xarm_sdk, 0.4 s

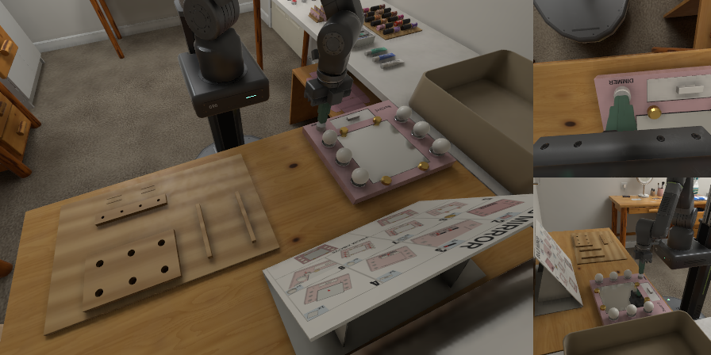R 388 203 68, 0 0 -100, -1 100 0, 0. Base. Camera 858 -136 553, -56 19 -81, 36 93 -3
arm.set_servo_cartesian([388.5, 202.8, 68.4, -180.0, -0.1, -179.2])
arm.set_gripper_position(0)
base.move(0.0, 0.0, 0.0)

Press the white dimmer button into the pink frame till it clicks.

arm.set_servo_cartesian([369.5, 202.6, 133.4, -179.9, 0.2, -179.2])
arm.set_gripper_position(309)
base.move(-0.1, -0.1, 0.0)
